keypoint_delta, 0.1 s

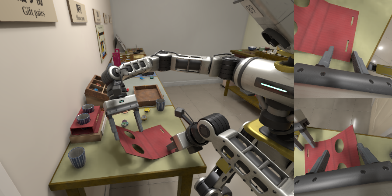R -72 335 425, 28 80 -53, -88 0 -47, 76. L 95 411 443, -33 78 54, 88 4 47, 49. Base. Camera 1248, -1 44 90, 100 3 0

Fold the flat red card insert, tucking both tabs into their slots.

R525472512476501488523499512 L496511499507502500500505494 B500500500
